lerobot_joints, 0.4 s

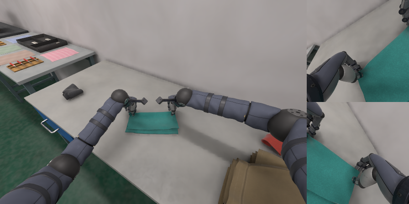R joints 76 30 -91 85 45 -59 62, 652 -101 854, 3 0 -100, 99 11 3, 25, tips 15 27 124, 21 66 125, 4 67 125, -12 67 121, -28 69 109. L joints 43 13 -34 77 19 -74 23, 669 113 828, 0 -1 -100, -99 13 0, 1, tips 15 -34 126, 21 -51 126, 5 -50 127, -13 -47 122, -28 -49 109. Torso joints 669. Base. Head 0 42. Camera 134 0 1387, 74 0 -67, 0 -100 0
{"right_j1.pos": 76.1, "right_j2.pos": 29.7, "right_j3.pos": -91.0, "right_j4.pos": 84.7, "right_j5.pos": 44.8, "right_j6.pos": -58.6, "right_j7.pos": 61.7, "right_grip.pos": 26, "right_thumb_x.pos": 15.2, "right_thumb_y.pos": 26.6, "right_thumb_z.pos": 124.4, "right_index_x.pos": 21.3, "right_index_y.pos": 66.5, "right_index_z.pos": 125.2, "right_middle_x.pos": 3.8, "right_middle_y.pos": 67.0, "right_middle_z.pos": 125.1, "right_ring_x.pos": -12.4, "right_ring_y.pos": 67.3, "right_ring_z.pos": 121.2, "right_little_x.pos": -27.7, "right_little_y.pos": 68.9, "right_little_z.pos": 108.8, "left_j1.pos": 43.1, "left_j2.pos": 12.7, "left_j3.pos": -34.1, "left_j4.pos": 77.3, "left_j5.pos": 18.8, "left_j6.pos": -73.8, "left_j7.pos": 23.4, "left_grip.pos": 1, "left_thumb_x.pos": 15.2, "left_thumb_y.pos": -33.9, "left_thumb_z.pos": 125.5, "left_index_x.pos": 20.5, "left_index_y.pos": -50.6, "left_index_z.pos": 125.7, "left_middle_x.pos": 4.6, "left_middle_y.pos": -49.6, "left_middle_z.pos": 126.7, "left_ring_x.pos": -12.7, "left_ring_y.pos": -46.6, "left_ring_z.pos": 121.9, "left_little_x.pos": -27.9, "left_little_y.pos": -49.2, "left_little_z.pos": 109.2, "t1.pos": 668.9, "forward.pos": 0.0, "left.pos": 0.0, "turn_left.pos": 0.0, "pan.pos": 0.0, "tilt.pos": 41.9}

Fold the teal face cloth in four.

{"right_j1.pos": 74.6, "right_j2.pos": 31.5, "right_j3.pos": -92.3, "right_j4.pos": 98.7, "right_j5.pos": 34.2, "right_j6.pos": -67.2, "right_j7.pos": 75.8, "right_grip.pos": 26, "right_thumb_x.pos": 14.8, "right_thumb_y.pos": 25.6, "right_thumb_z.pos": 124.8, "right_index_x.pos": 21.3, "right_index_y.pos": 66.4, "right_index_z.pos": 125.2, "right_middle_x.pos": 3.8, "right_middle_y.pos": 66.9, "right_middle_z.pos": 125.1, "right_ring_x.pos": -12.4, "right_ring_y.pos": 67.4, "right_ring_z.pos": 121.2, "right_little_x.pos": -27.6, "right_little_y.pos": 68.9, "right_little_z.pos": 108.8, "left_j1.pos": 43.1, "left_j2.pos": 12.7, "left_j3.pos": -34.1, "left_j4.pos": 77.2, "left_j5.pos": 18.7, "left_j6.pos": -73.8, "left_j7.pos": 23.4, "left_grip.pos": 0, "left_thumb_x.pos": 16.6, "left_thumb_y.pos": -55.4, "left_thumb_z.pos": 117.8, "left_index_x.pos": 19.9, "left_index_y.pos": -40.3, "left_index_z.pos": 122.1, "left_middle_x.pos": 4.8, "left_middle_y.pos": -42.7, "left_middle_z.pos": 123.1, "left_ring_x.pos": -12.6, "left_ring_y.pos": -47.4, "left_ring_z.pos": 121.9, "left_little_x.pos": -27.8, "left_little_y.pos": -49.5, "left_little_z.pos": 109.2, "t1.pos": 669.1, "forward.pos": 0.0, "left.pos": 0.0, "turn_left.pos": 0.0, "pan.pos": -0.1, "tilt.pos": 41.9}
